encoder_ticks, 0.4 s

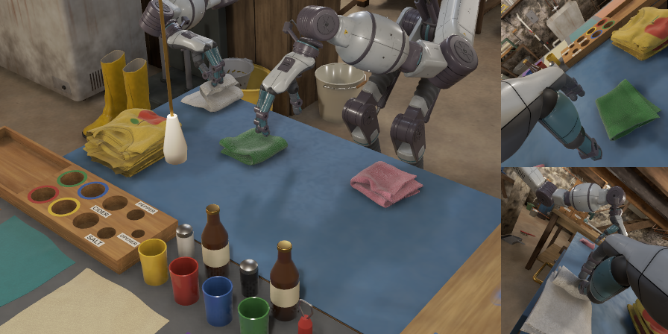R joints 102 39 -56 67 125 -75 -71, 866 -161 875, 1 44 -90, 1 90 44, 1, tips 21 50 151, 30 73 154, 6 72 154. L joints 103 26 -43 75 41 -84 24, 985 177 917, 0 1 -100, -100 8 0, 110, tips 21 7 153, 30 -123 155, 6 -123 154. Torso joints 292. Base. Camera 2213 1158 1805, -63 -55 -55, -65 76 -3
3214,2490,1411,2813,3470,1190,1238,1,21,50,151,30,73,154,6,72,154,3225,2340,1558,2897,2514,1094,2327,110,21,7,153,30,-123,155,6,-123,154,292,0,0,2048

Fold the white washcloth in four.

3163,2488,1450,2779,3511,1180,1173,0,24,69,143,29,58,149,6,66,151,3225,2341,1558,2897,2514,1094,2327,110,22,7,154,30,-122,155,6,-123,154,292,0,0,2048
